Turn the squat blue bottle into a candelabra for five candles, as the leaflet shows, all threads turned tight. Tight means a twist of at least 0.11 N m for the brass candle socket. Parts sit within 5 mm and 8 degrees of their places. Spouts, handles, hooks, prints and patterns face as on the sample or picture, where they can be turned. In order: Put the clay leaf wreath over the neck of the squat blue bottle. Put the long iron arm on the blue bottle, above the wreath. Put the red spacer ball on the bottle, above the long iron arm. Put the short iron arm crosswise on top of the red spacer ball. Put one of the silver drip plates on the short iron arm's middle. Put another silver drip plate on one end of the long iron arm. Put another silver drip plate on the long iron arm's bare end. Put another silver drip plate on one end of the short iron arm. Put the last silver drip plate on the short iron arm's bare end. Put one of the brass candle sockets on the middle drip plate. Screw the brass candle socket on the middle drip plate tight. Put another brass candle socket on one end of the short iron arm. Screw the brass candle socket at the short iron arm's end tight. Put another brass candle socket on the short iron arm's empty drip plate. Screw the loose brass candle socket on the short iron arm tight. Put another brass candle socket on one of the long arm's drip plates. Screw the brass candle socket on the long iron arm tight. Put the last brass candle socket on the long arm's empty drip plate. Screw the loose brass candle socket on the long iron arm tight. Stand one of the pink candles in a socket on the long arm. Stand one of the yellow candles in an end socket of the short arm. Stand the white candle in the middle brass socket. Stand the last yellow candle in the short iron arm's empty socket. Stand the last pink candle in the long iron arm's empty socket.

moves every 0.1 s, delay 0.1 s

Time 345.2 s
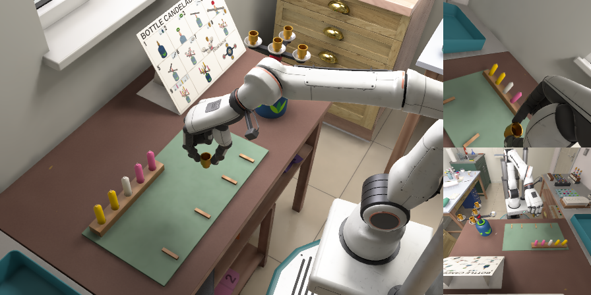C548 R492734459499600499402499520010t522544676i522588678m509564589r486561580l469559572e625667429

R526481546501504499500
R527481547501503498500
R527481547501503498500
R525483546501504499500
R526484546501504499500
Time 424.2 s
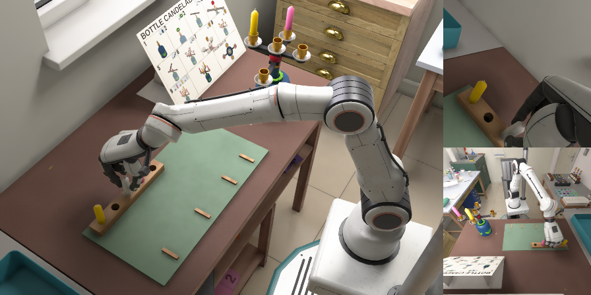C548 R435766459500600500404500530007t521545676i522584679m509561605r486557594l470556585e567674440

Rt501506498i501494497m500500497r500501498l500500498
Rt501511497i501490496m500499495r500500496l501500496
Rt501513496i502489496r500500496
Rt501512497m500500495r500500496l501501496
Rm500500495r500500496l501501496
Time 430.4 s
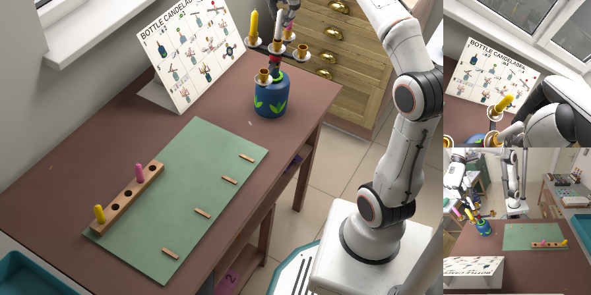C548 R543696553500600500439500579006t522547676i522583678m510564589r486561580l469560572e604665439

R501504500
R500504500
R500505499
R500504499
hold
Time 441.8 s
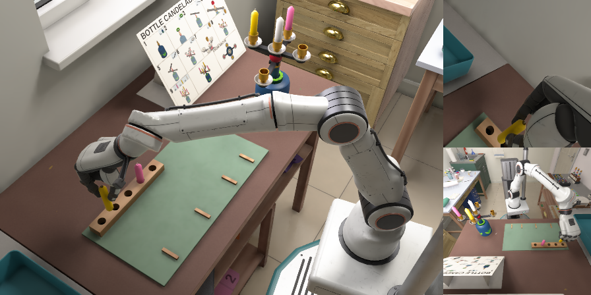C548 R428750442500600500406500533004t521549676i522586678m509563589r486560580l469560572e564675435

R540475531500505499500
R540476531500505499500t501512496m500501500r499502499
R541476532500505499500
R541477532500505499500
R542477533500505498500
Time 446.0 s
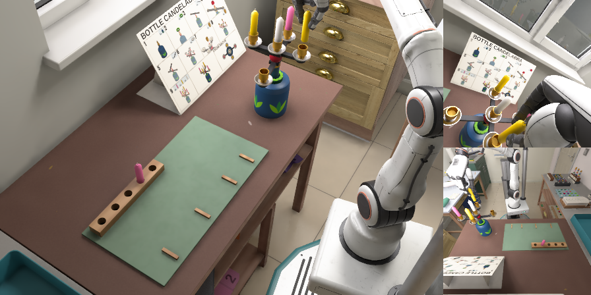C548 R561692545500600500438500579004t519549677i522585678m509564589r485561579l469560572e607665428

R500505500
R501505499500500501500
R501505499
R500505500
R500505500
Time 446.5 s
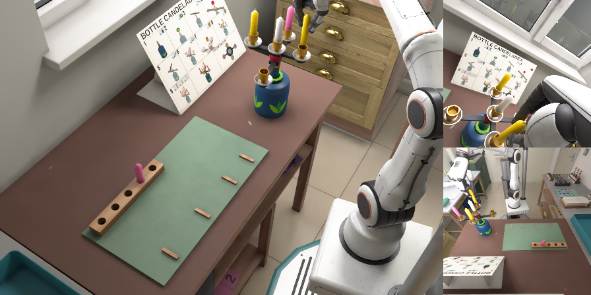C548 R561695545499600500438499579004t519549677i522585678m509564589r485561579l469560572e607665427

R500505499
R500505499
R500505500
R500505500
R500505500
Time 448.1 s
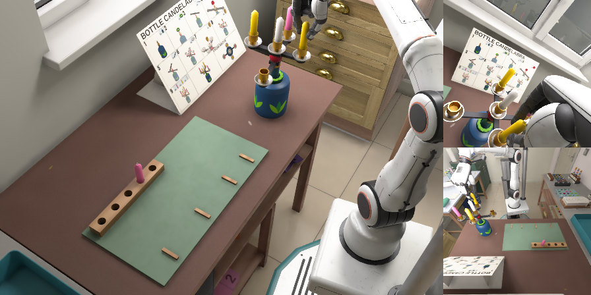C548 R561702544498600501438498579003t518550676i524585678m509564589r486561579l468559572e608665424

R500508500
R500508500t506528490
R500508500
R500507500
hold
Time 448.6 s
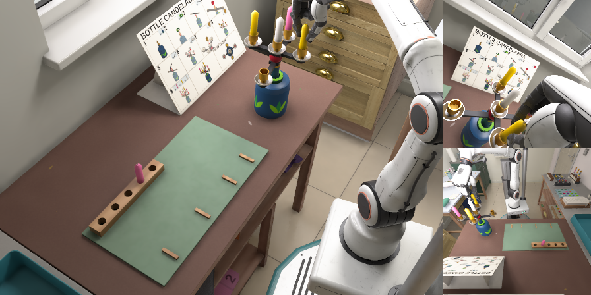C548 R561703545498600501438498579003t518550676i524585678m509564589r486561579l468559572e608665424

hold
R500503500
R500500500t505521493i502480493
Rt502507498i501493498
R500500500t500499500i500501500
Rt500499500i500501500
Rt500499500i500501500
Rt500498500i500502500
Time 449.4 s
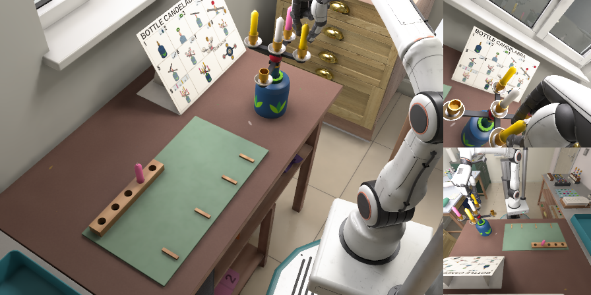C548 R561703545498600501438499579007t518548676i524587678m509564589r486561579l468559572e608665424

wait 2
R500499500t501497500i499502500m500499505r500498503l501498503
R500493500t502493500i498506500m500499508r500499505l501499505
R500486499t502493500i498505500r500496507l502496506
R500476499t502496500r500498508l501498507
R498470498m499497506r500499506l500500505
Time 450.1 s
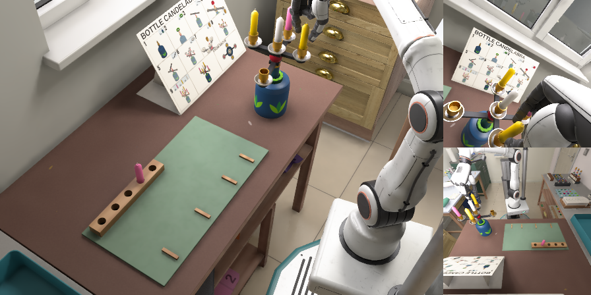C548 R561701545498600500438499579017t520540676i522594678m510563596r486559585l469557577e608665425

R487471492500499500500m499498506r500500506l500501504
R474478484500497500500m500498505r500500503
R464492477500496500500m500501503r500500503l501500502
R459505472500496500500t501500500
R458514472500496500500m500501502l501500501
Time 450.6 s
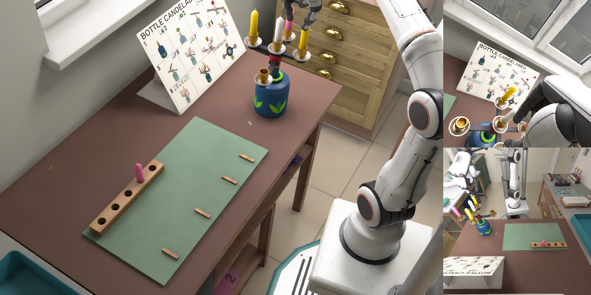C548 R551689538499600501436499576017t521539676i522595678m509560602r486557593l469556583e608665426

R458517472500495500500m500501502
R459519472499495501500
R459519473499496501500
R460520474500496501500
R460521473500496501500
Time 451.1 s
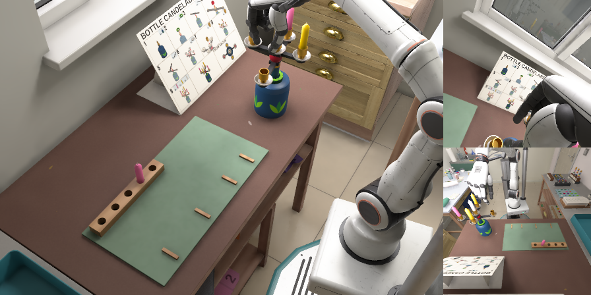C548 R530697525500600500430500572018t521539676i522595678m509561605r486557594l470556584e613665424

R460522473500496501500
R461522474500495501500
R460523474499495501500
R461523475499496501500
R461523474499496501500
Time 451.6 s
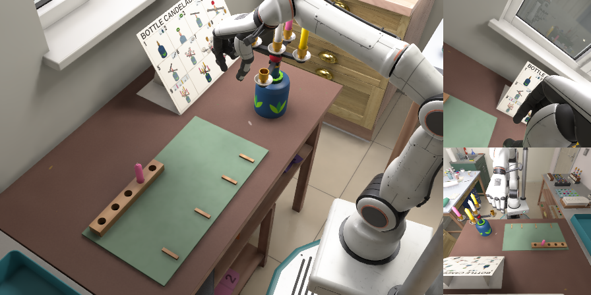C548 R506710509500600500424500565018t521539676i522595678m509561605r486557594l470556584e613665428

R462523474500496501500
R462524475500496501500
R461525475499496501500
R461524475499496501500
R461524475500495502500
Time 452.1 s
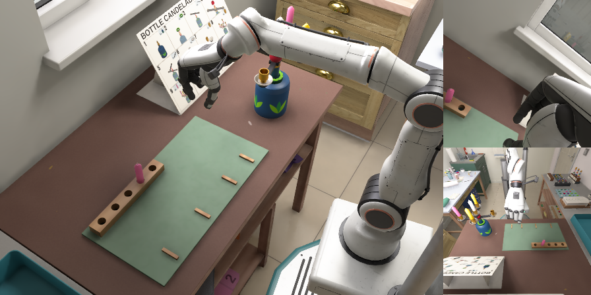C548 R484723495501600500419501559018t521539676i522595678m509561605r486557594l470556584e606665434

R462525475500495502500
R463525476499496501500
R463525476499496501500
R462526476500496501500
R464525477500496501500
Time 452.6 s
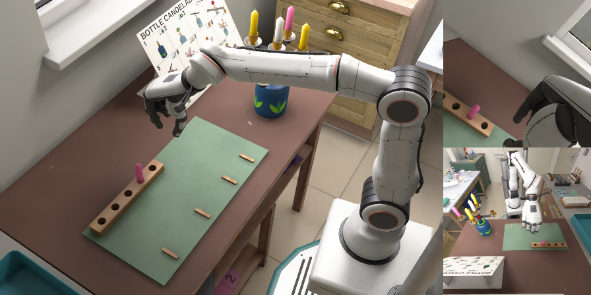C548 R463736481501600500415501552018t521539676i522595678m509561605r486557594l470556584e592666438

R466525478499496501500
R471522482499497501500
R477518486500498502500
R485512491500498502500
R491509495
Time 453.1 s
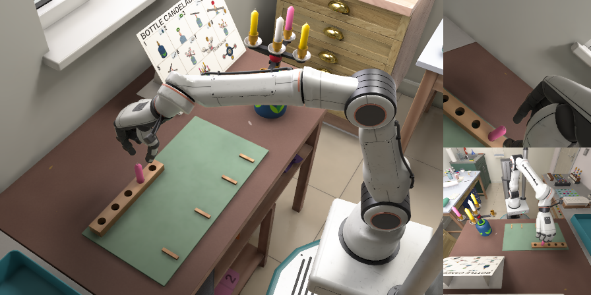C548 R445749470501600500411501546018t521539676i522595678m509561605r486557594l470556584e577670440

hold
R500500500
hold
hold
hold
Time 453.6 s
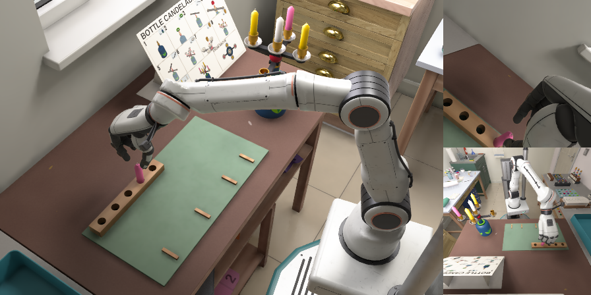C548 R442751468500600500411500545018t521539676i522595678m509561605r486557594l470556584e574670440

hold
R502499501
R502499502
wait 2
R502498500
hold
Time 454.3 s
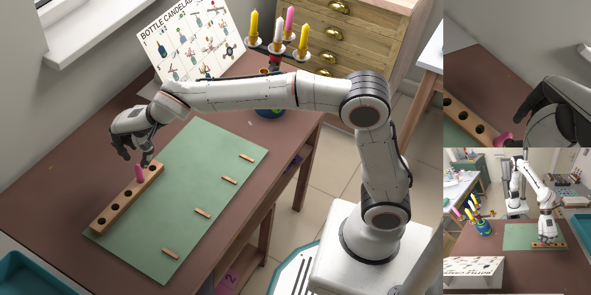C548 R442751469500600500411500545018t521539676i522595678m509561605r486557594l470556584e574670440

R502502501
R502510503
R502517504
R502522503
R502522502
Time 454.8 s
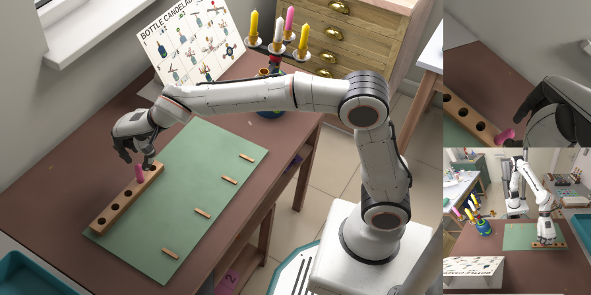C548 R443756470500600500411500545018t521539676i522595678m509561605r486557594l470556584e574671440

R501519501
R501513500
R501509500
R501504500
hold
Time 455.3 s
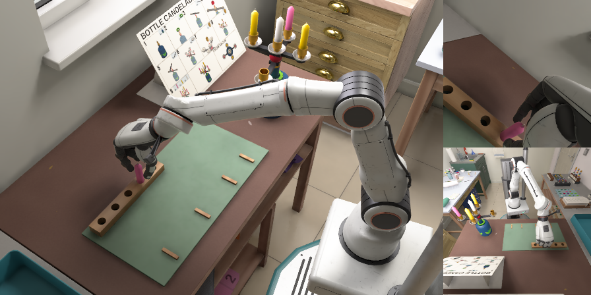C548 R443765470500600500411500545018t521539676i522595678m509561605r486557594l470556584e572671441

hold
Rt500502500i500497500
Rt500505500i500495500
Ri500495500
Rt500504500i500494500
Rt500504500i500494500
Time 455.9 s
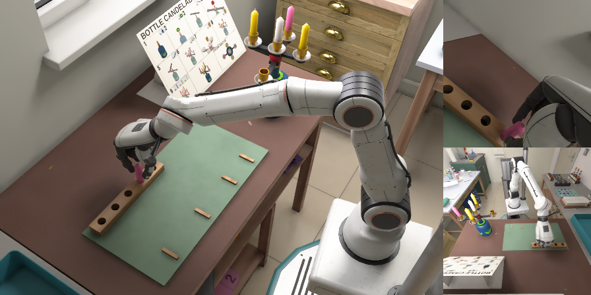C548 R443766470500600500411500545011t522544676i522590678m509561605r486557594l470556584e572671441

Ri501494500
Rt500504500i501494500
Rt500501499i500497499
Rt501506498i501493497m500500498r500500497l500500498
Rt501511497i502489496m500499495r500500496l500500496
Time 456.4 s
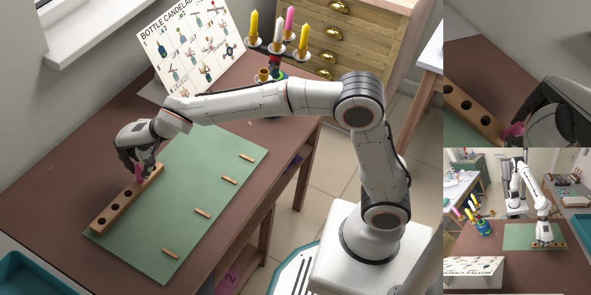C548 R443765470500600500411500545006t522545677i522584678m509561605r486557594l470556584e572671441

Rt501513496i502489496r500500496l501501496
Rm500500495r500500496l501501496
Rt501512497m500500495r500500496l501501497
Rr500501496l500501497
Rm500500496r500501496l500501497
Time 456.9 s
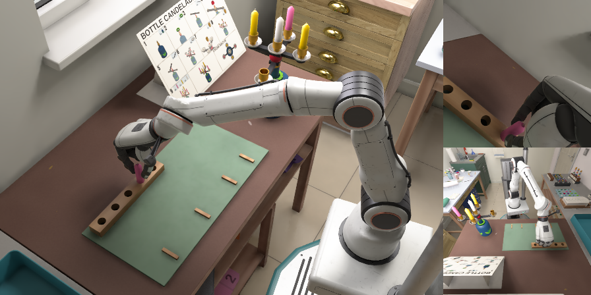C548 R443766470500600500411500545004t522547676i523583678m509561597r486557587l470557578e572671441

Rm500500496r500501496l500501497
R501493500
R502485500i501489497m500501496r499501496l500501497
R504476502
R507470504
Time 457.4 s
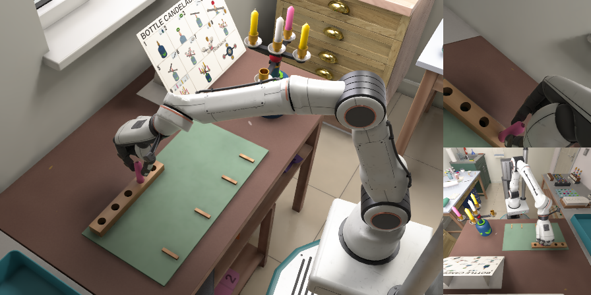C548 R443762470500600500411500545005t521547676i522584678m509562591r486559581l469559574e573671441

R517466511500501500500m500502498r500502499
R528465518500502500500
R534466522500502500500
R536467523500502499500
R537469523500502499500
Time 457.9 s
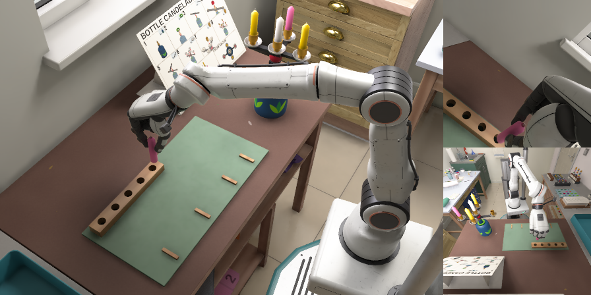C548 R456744478499600500412499548006t521547676i522584678m510564589r486560580l469559573e585667440

R537470524500502499500
R538471524499502499500
R538472525500502499500
R538472525500502499500
R538472524500502499500
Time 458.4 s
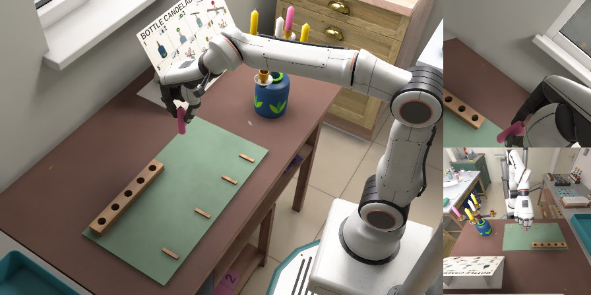C548 R476728491499600500414499551006t521547676i522584678m510564589r486560580l469559573e600665437

R539472525500502499500
R538474525500502499500
R538475526500502498500
R539475526500502498500
R539475526501502499500
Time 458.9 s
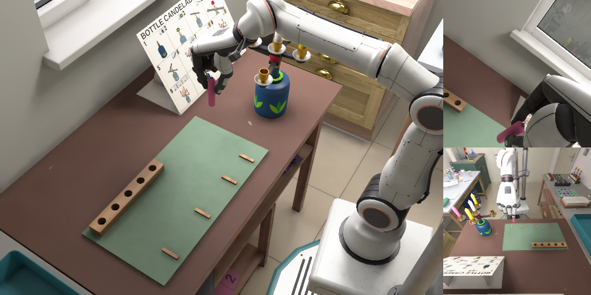C548 R497714504499600499416500554006t521547676i522584678m510564589r486560580l469559573e610665431

R539476525500503499500
R540477526500503499500t503512497r500501499
R540479527
R540481527500502499500
R537485524500502499500
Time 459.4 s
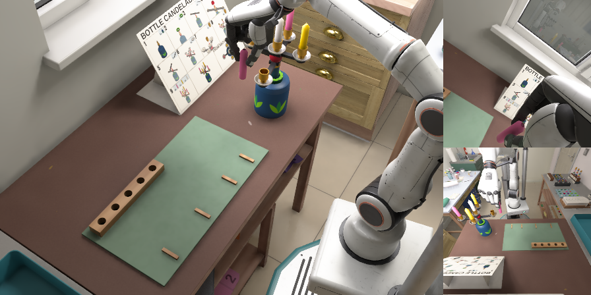C548 R518702518499600500418499558006t522547676i522584678m510564589r486561580l469559573e612665427

R532490521
R525497517500501498500
R516504512500502498500
R508507506
hold
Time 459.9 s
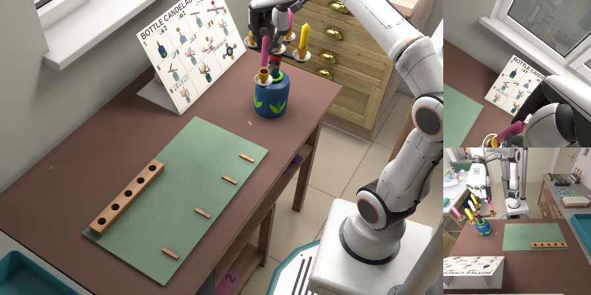C548 R532699527500600499420500560006t523547676i522584678m510564589r486561580l469559573e611665426

R501501500
hold
Rt501511497
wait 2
R499500500
hold
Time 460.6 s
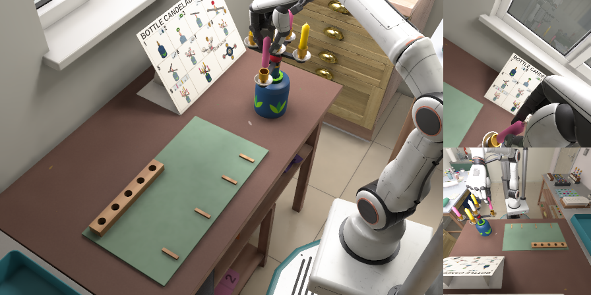C548 R532700527500600500420501560006t523547676i522584678m510564589r486561580l469559573e611665426

hold
hold
R500501499
R501503499501500501500
R501504499
R501504500500500501500
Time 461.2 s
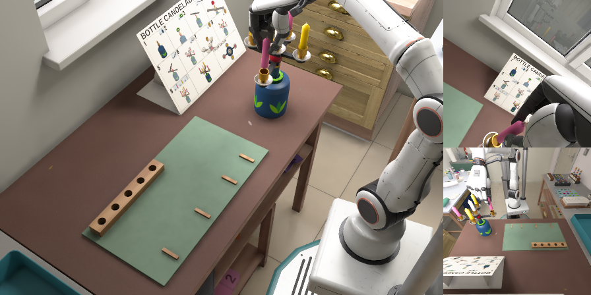C548 R532701527500600500420500560006t522547676i522584678m510564589r486561580l469559573e611665425

R500505500
R500506500
R500505500
R500504500
R501504500
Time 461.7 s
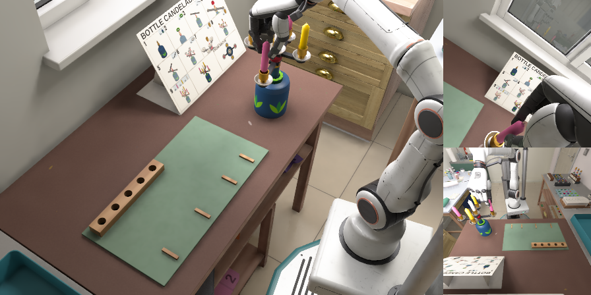C548 R532704527499600500420499560006t522547676i522584678m510564589r486561580l469559573e611665424

R501505499
R500505499
R500504500
R500503500
hold
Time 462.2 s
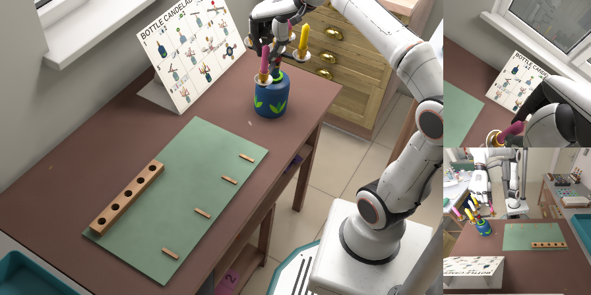C548 R532707527499600500420499560006t522547676i522584678m510564589r486561580l469559573e612665423

hold
hold
R501502500t501518494i503481493m500499501r499500501
R500504500t502526491i505474490
R500505500t502527490i505473489r499500500
R500507500m500501499
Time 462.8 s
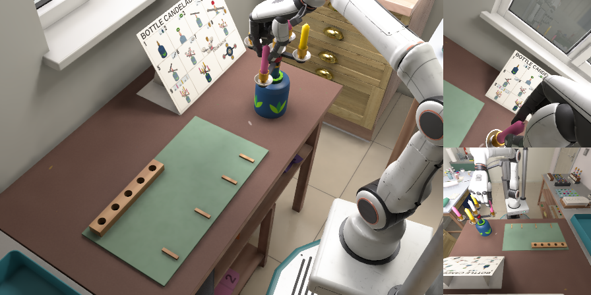C548 R532707527499600500420499560005t522548676i523583678m510563590r485561580l469559573e612665423

R500507500
R500508500i504472489r500501499
R500508500
R500508500
R501509499
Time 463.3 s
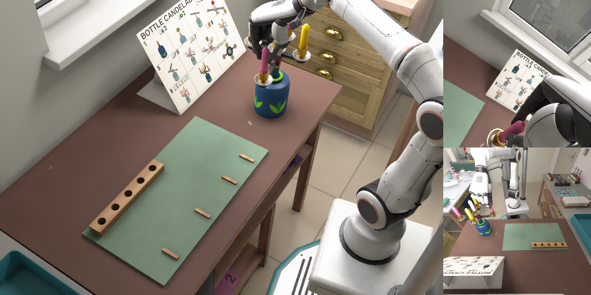C548 R532709527499600500420499560005t521548676i522583678m510564589r485561580l469559573e612665423

R501509499
R500507500
hold
hold
R500503500
R500500500t503520494i504479493
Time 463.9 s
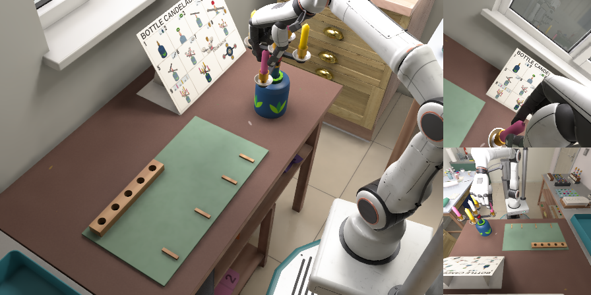C548 R532711527499600501420499560004t521548676i522583678m510564589r485561580l469559573e612666422

R500500500t501507498i501493498
Rt500499500i500501500
Rt500499500
Rt500499500i500501500
Rt500498500i499501500
hold
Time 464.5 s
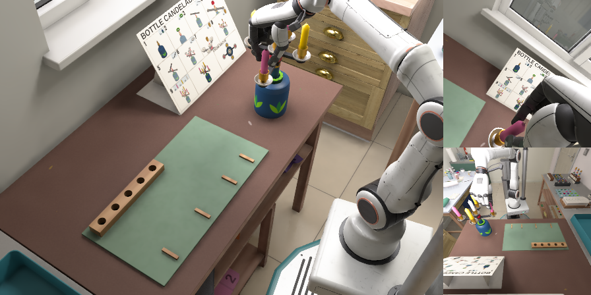C548 R532711527499600500420499560009t521545676i522586678m510564589r485561580l469559573e612666423

Ri499501499
R500498500t500501499i500501499
R500493500t500502500
R500486500t500501500i500502500m500500503r500499502l500499502
R501477500r501499502
R500468499r501499502
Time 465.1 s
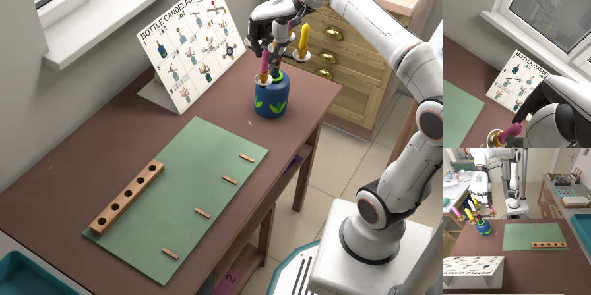C548 R532707527499600500420499560010t521545676i522588678m510564591r486560581l469558574e612665423

R494459497500501500500m500499502r500499502l500500501
R487455495500502500500t500496500i499503500m499500503r499499503l501498503
R480456492500502499500t500489500i499509500m499498508r499500505l501498505
R475461489499502499500t500484501i499514501m499500506r500500505l501500505
R475468489499502500500t501482501i500517501m500501505r500500505l501500504
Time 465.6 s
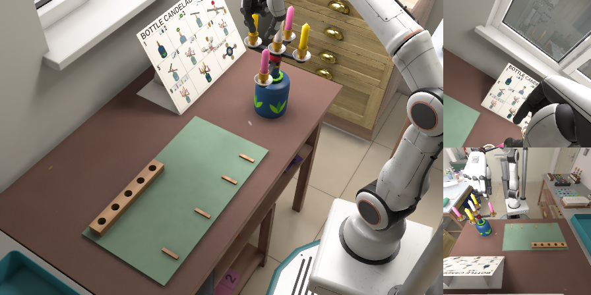C548 R525684524500600501422499562019t521538676i521595678m509563598r486559586l469556578e609665430

R479476491500502500500t500482500i500517500m500500503
R485484493t500482500i500517499m500500503r500500503l500500502
R489490495500501500500t500487500i500513500m500498505l500500502
R495495498i500507500m500499504r500499502l500500502
R499498499
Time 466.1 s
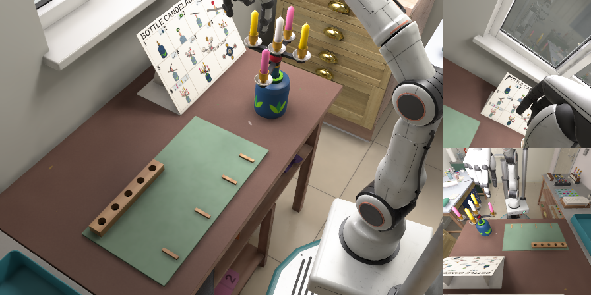C548 R516674520500600500424500565058t521512677i521621678m509562604r486559591l469556583e603665437

Rr500499501l501499501
Rr500499501l501499501
Rr500499501
Rr500499501
hold
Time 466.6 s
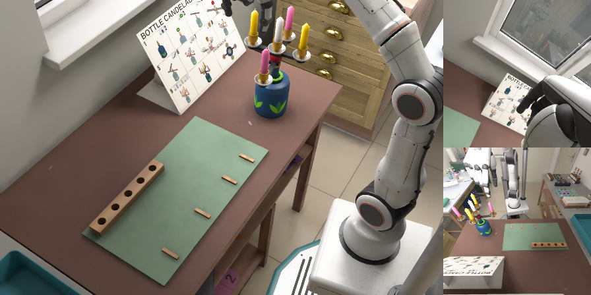C548 R516674520500600500424500565060t521511677i521622678m509562605r486557593l470555584e603665437

hold
hold
hold
hold
hold
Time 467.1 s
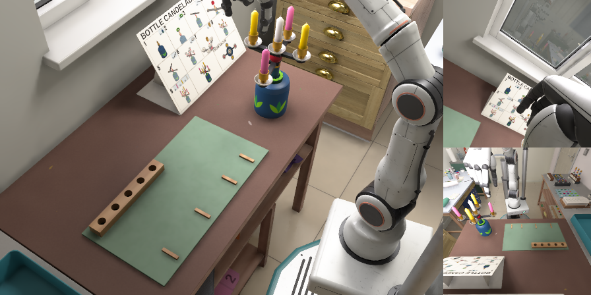C548 R516674520500600500424500565060t521511677i521622678m509562605r486557594l470555584e603665437

done
